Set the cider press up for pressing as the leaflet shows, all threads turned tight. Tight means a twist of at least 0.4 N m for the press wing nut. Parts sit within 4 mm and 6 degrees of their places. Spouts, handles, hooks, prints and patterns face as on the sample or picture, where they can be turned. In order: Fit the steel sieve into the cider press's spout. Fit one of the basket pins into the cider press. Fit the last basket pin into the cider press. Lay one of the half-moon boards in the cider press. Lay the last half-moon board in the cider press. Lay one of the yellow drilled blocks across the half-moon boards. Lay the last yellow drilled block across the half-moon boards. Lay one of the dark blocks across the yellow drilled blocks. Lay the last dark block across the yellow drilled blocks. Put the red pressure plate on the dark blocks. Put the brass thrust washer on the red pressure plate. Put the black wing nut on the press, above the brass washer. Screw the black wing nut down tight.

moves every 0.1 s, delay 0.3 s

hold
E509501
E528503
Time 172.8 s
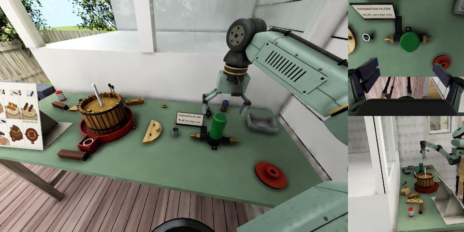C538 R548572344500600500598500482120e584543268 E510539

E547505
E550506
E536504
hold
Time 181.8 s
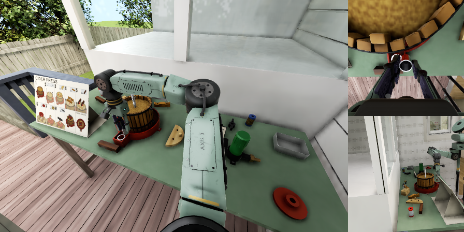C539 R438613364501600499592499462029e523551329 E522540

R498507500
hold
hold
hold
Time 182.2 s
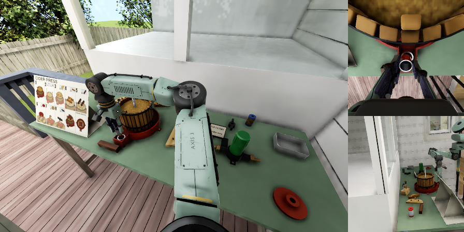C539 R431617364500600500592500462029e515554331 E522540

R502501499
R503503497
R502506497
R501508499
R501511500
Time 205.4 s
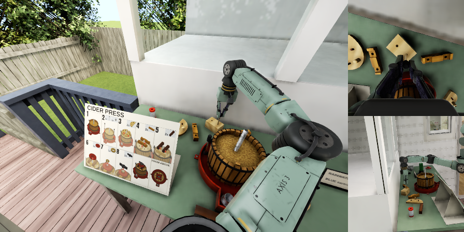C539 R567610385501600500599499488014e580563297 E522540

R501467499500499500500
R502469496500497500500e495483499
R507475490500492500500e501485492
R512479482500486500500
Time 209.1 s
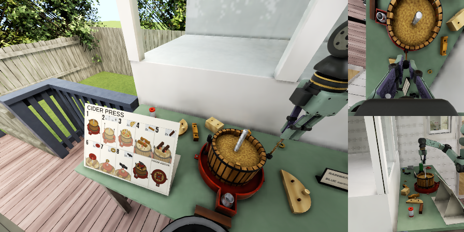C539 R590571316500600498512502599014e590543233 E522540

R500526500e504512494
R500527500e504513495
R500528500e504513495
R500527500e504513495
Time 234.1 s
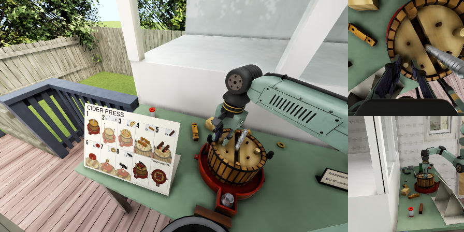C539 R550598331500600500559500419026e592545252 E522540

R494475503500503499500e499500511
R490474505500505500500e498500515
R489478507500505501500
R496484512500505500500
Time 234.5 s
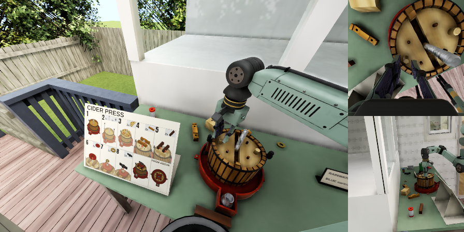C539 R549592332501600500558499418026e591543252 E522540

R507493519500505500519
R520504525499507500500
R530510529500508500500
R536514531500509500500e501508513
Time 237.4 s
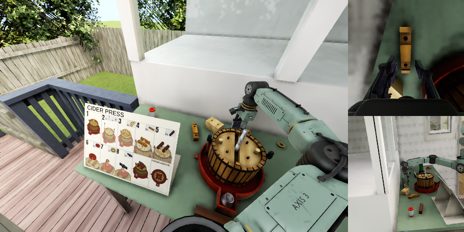C539 R593630375500600500504500400045e589568285 E522540

hold
hold
hold
R500500500500500500469
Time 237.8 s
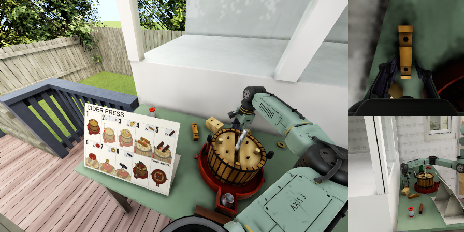C539 R593635375500600500504500400045e589570285 E522540

hold
hold
hold
hold
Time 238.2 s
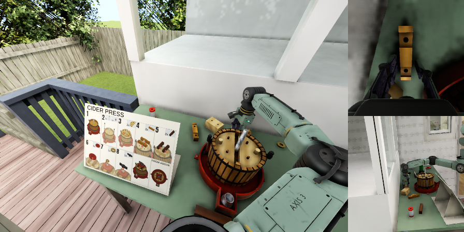C539 R593635375500600500504500400039e589571285 E522540

hold
hold
hold
hold
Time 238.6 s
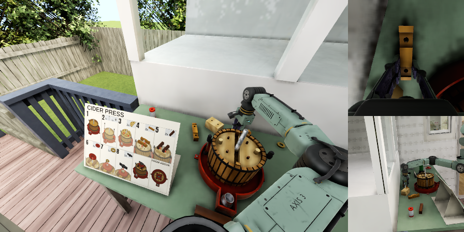C539 R593635375500600500504500400026e589571285 E522540

hold
R500495500
R500489500e499492499
R499480499500501500500e499488500
R499472499500503500500e498485500
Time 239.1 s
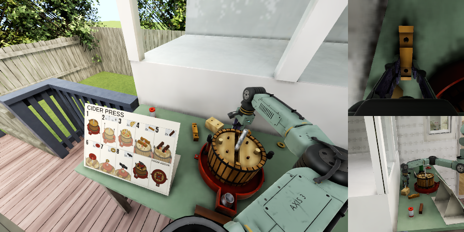C539 R593635375500600500504500400025e589571285 E522540

R498462497500505500500e497478498
R496455494500507500500
R492450490500509500500
R489452486499509500500
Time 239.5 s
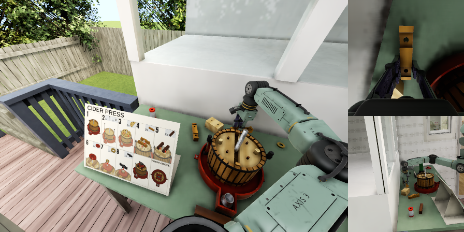C539 R593623374500600500500500400025e588564284 E522540

R486456481499509500500e499474485
R482462477500508501500e500474480
R479470472500508501500
R476476467499508500500
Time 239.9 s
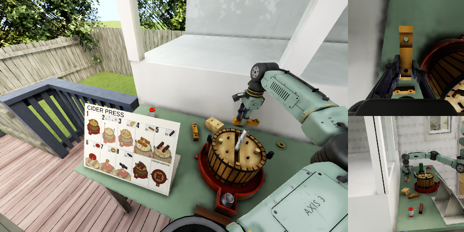C539 R588603369501600500487500401025e588553279 E522540

R473482463499508500500
R471487461499508501500
R470490460499508501500e506498469
R471492462499508501500e506501472
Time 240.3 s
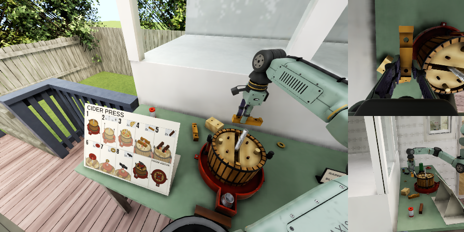C539 R580593357501600500477500403025e589547270 E522540

R475496468500507501500
R482500475499505501500
R489505485
R495509494
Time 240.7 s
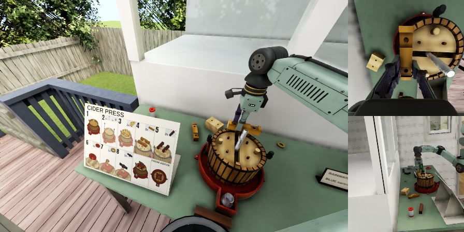C539 R568589341501600500466501406025e591544257 E522540

R498507498500500500500
hold
hold
hold
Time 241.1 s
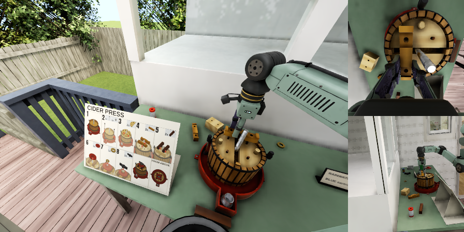C539 R563591336500600499463500407025e592545251 E522540

R500504501
R500507501
R500510500
R500510499
R500510499
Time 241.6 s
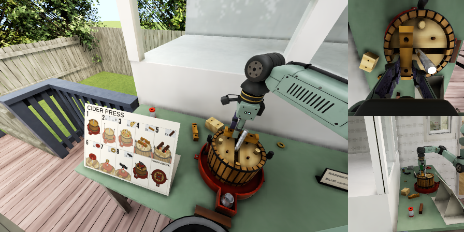C539 R563592336500600500463500407025e592545251 E522540

R500509500
hold
R500502500
R500500500
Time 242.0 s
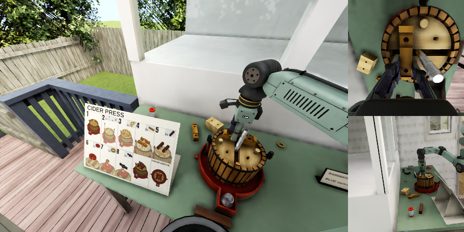C539 R563596336500600500463500407025e593547251 E522540

hold
R500500500500500500510
hold
hold
hold
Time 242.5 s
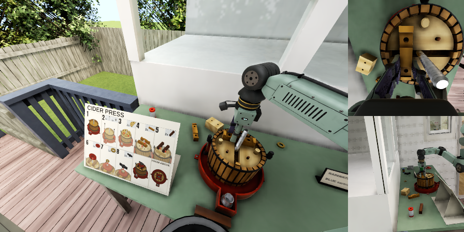C539 R563597336500600500463500407026e593548251 E522540

hold
hold
R500495500
R500488501500499500500
R500480502500497500500e495489502
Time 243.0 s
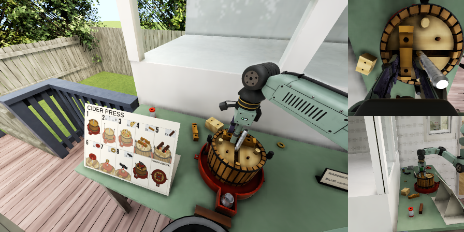C539 R563598336500600500463500407036e593548251 E522540

R500476503500494500500
R499474508500488500500
R498477513500483500500
R496482517500481500500
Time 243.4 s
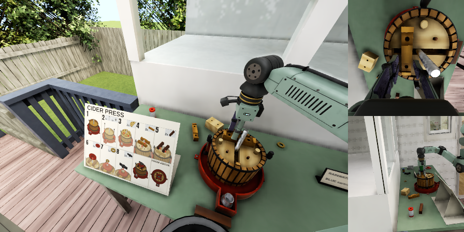C539 R563591336500600500466500406036e592546252 E522540

R493486520500480500510
R490493522500480500500
R488499523500481500500
R486504523500481499500e494502526
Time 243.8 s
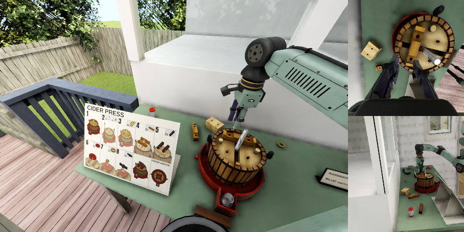C539 R562582343500600500493500400037e590544261 E522540

R485506522500481499500e493503525
R485507522500481500500e494506524
R485508521500480501500e494508524
R486509521501480500500
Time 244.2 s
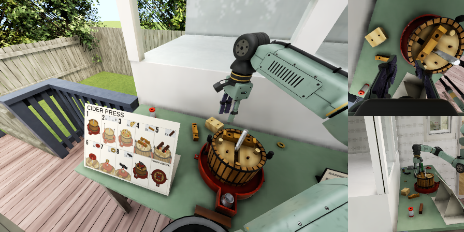C539 R557582352500600500518500402046e588545269 E522540

R486509521501481500500
R485510520500481500500
R485510520500481500500
R485511520501481500500
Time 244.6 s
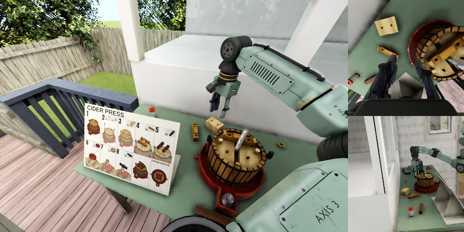C539 R550586362500600500549500413046e585549282 E522540

R486511520501481500500
R486513519500481500500e490506519
R486515518500481500500
R487517517501481500500
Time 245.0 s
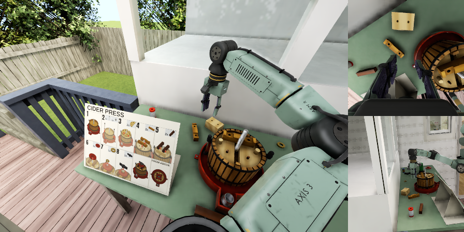C539 R544591370500600500571500430046e581553292 E522540

R489518516501480500500
R490520514500480500500
R491522513500481500500
R492523511500481500500e495510509
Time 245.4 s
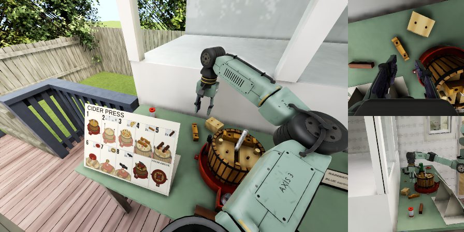C539 R538598378500600500588500453046e577558299 E522540

R494524508501481500500
R495525506501481500500
R497525504500483500500
R498520502500489500500
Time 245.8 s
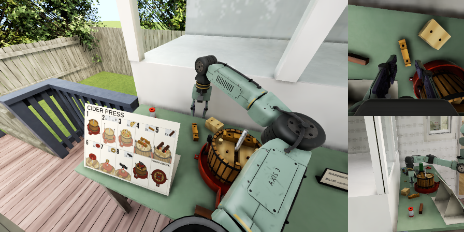C539 R535607383500600500598500480046e575563303 E522540

R499515501500495500500
R500507500
hold
hold
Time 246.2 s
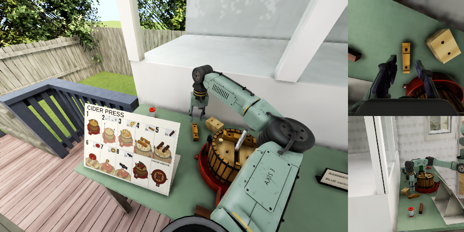C539 R534616384500600500600500497046e575568305 E522540

hold
Re500491498
Re498474495
R500500500e496464493
Re493461493
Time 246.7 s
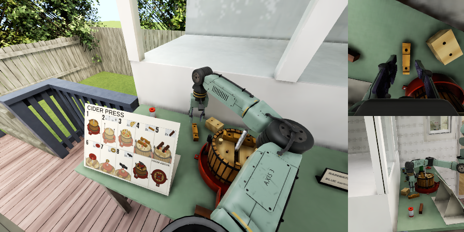C539 R534617384500600500600500497046e575568305 E522540

Re490462494
Re488465495
Re485465496
Re482466497
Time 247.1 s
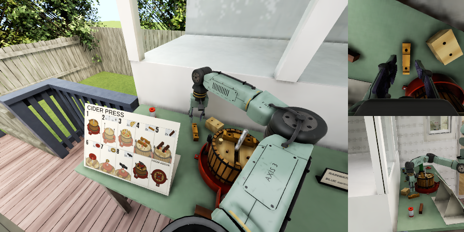C539 R534617384500600500600500497046e572552302 E522540

Re481469497
Re483476498
hold
hold
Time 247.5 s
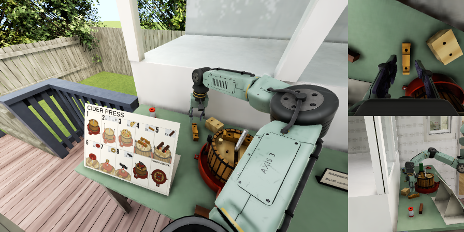C539 R534617384500600500600500497046e565538301 E522540

hold
R500504500
R500510500
R501518501e509516504
